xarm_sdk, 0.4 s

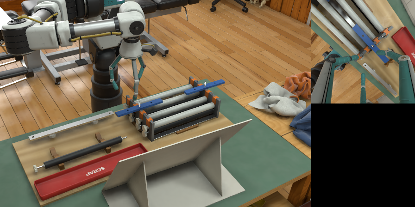R 446 -100 149, 1 -1 -100, 29 -96 1, 74, tips 0 -23 200, 47 27 199, -47 27 199. Base. Camera 1524 -677 958, -69 44 -58, 51 86 4
arm.set_servo_cartesian([445.7, -100.3, 149.2, 179.4, -0.1, 16.7])
arm.set_gripper_position(362)
arm.move_thumb(0.0, -22.5, 199.5)
arm.move_index(46.7, 27.3, 199.1)
arm.move_middle(-46.7, 27.4, 199.5)
base.move(0.0, 0.0, 0.0)

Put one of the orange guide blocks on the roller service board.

arm.set_servo_cartesian([428.4, -108.6, 122.1, 179.5, -0.1, 0.2])
arm.set_gripper_position(360)
arm.move_thumb(0.0, -23.2, 199.1)
arm.move_index(47.1, 27.8, 199.0)
arm.move_middle(-47.1, 27.7, 199.5)
